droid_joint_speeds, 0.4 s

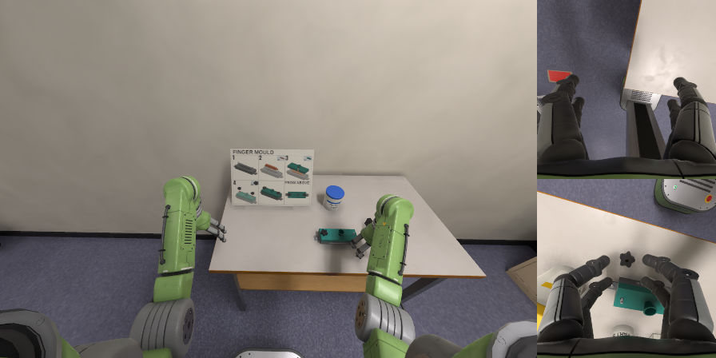R joints 25 -7 57 62 121 146 -9, 471 -379 66, 0 0 -100, -27 96 0, 44, tips 18 -30 147, 18 30 147, -18 30 147, -18 -30 147. L joints 8 -23 86 54 111 158 -158, 467 251 138, 0 0 -100, 16 -99 0, 126, tips 18 74 147, 18 -74 147, -18 -74 147, -18 74 147. Torso joints 750. Base. Camera 117 1 753, 74 1 -67, 2 -100 0

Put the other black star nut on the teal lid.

[0.00, 0.01, -0.04, 0.01, 0.02, -0.03, 0.02, 0.66, 0.000, 0.004, 0.000, 0.000, -0.004, 0.000, 0.000, -0.004, 0.000, 0.000, 0.004, 0.000, 0.00, 0.00, 0.00, 0.00, 0.00, 0.00, 0.00, 0.00, 0.000, 0.000, 0.000, 0.000, 0.000, 0.000, 0.000, 0.000, 0.000, 0.000, 0.000, 0.000, 0.000, 0.000, 0.000, 0.000]
